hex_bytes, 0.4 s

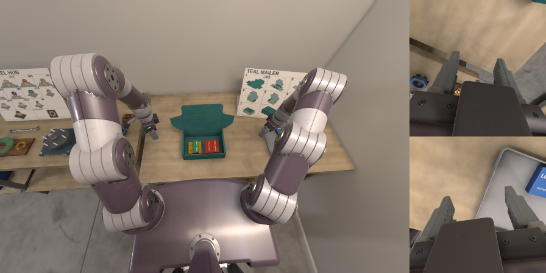R 358 735 457, -8 100 5, 84 4 54, 83. L -257 649 401, 0 100 -1, 37 -1 -93, 56. Base. Camera 1680, 0 87 50, 100 0 0

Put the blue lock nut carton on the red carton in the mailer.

73AD42855789773BE32728048017FF800800800670800800800
